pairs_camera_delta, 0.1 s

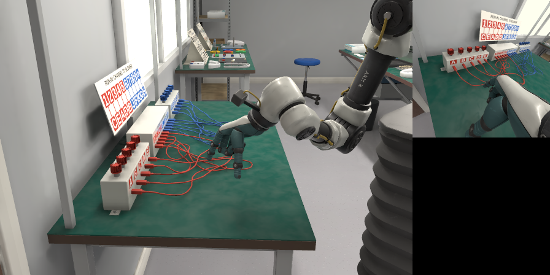R 40 65 897, -29 95 16, -54 -29 79, 72, tips 15 -12 123, 15 106 123, 6 44 74, -10 40 66, -22 39 59. Base. Camera 507, -1 -94 -35

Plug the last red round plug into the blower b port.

done
